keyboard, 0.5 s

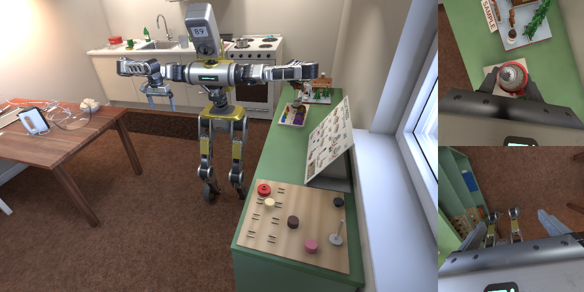R -337 525 1087, 0 100 0, -95 0 33, 110. L 467 682 1507, 36 88 31, 65 0 -76, 51. Base. Camera 831, -6 59 81, 100 10 0

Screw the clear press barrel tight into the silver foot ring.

L> w1 z13
